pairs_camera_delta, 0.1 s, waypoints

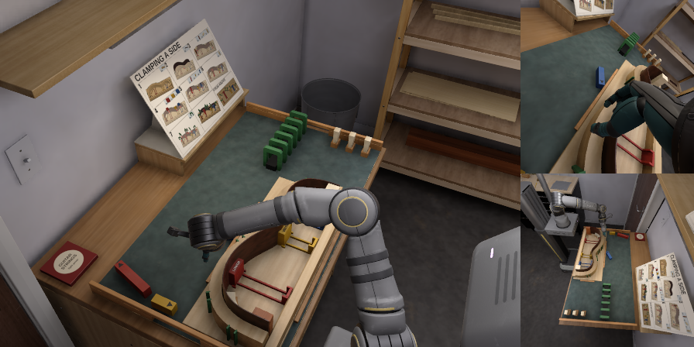R -122 196 1188, -22 73 65, 44 -52 73, 24, tips 13 14 105, 13 64 106, 5 37 62. Base. Camera 1105, 1 -72 -69

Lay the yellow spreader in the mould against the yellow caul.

position x=-89 y=+73 z=-10 rotation rx=-6.2 ry=+2.5 rz=-4.5 grip=+1 thumb thumb_x=+0 thumb_y=+0 thumb_z=+0 index index_x=+0 index_y=+0 index_z=+0 middle middle_x=+0 middle_y=-1 middle_z=+0 | base forward=+0 left=+1 turn_left=+0.0
